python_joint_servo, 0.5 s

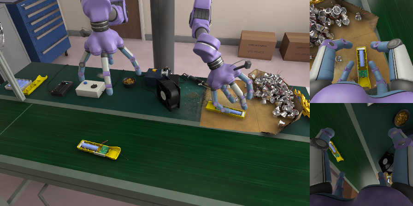R joints 46 -6 71 106 159 13, 699 -201 212, 0 0 -100, -16 99 0, 195, tips 0 -110 179, 109 0 179, 0 109 179, -109 0 179. L joints 27 -9 72 109 100 -12, 710 310 67, 28 51 -81, 90 16 41, 80, tips 0 50 179, 50 0 179, 0 -50 179, -50 0 179. Camera 1428 19 661, -77 -6 -63, -3 100 -5
right.servo_j([0.800, -0.108, 1.236, 1.842, 2.773, 0.231])
right.gripper.move(0.195)
right.move_thumb(0.000, -0.110, 0.179)
right.move_index(0.109, 0.000, 0.179)
right.move_middle(0.000, 0.109, 0.179)
right.move_ring(-0.109, 0.000, 0.179)
left.servo_j([0.477, -0.163, 1.250, 1.898, 1.744, -0.217])
left.gripper.move(0.080)
left.move_thumb(0.000, 0.050, 0.179)
left.move_index(0.050, 0.000, 0.179)
left.move_middle(0.000, -0.050, 0.179)
left.move_ring(-0.050, 0.000, 0.179)

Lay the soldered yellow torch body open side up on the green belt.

right.servo_j([0.803, -0.110, 1.225, 1.849, 2.749, 0.236])
right.gripper.move(0.193)
right.move_thumb(0.000, -0.103, 0.179)
right.move_index(0.103, 0.000, 0.179)
right.move_middle(0.000, 0.103, 0.179)
right.move_ring(-0.103, 0.000, 0.179)
left.servo_j([0.477, -0.161, 1.235, 1.910, 1.724, -0.202])
